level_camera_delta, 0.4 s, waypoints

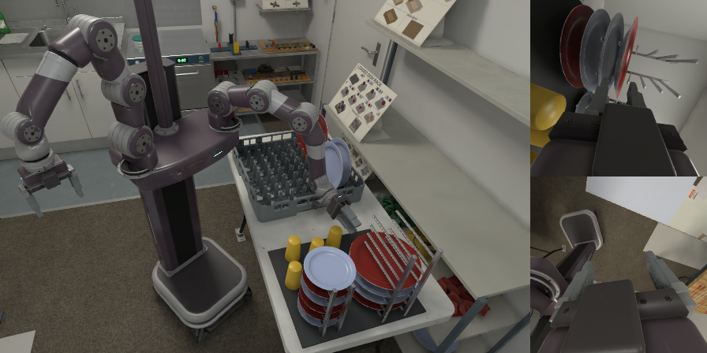R -529 644 643, -1 100 0, -70 -1 -72, 94. L 341 907 803, 50 22 -84, 11 -98 -19, 36. Base. Camera 1083, 2 65 76, 100 -3 0

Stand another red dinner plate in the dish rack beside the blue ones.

R500500500 L503502495500499501500 B500500500
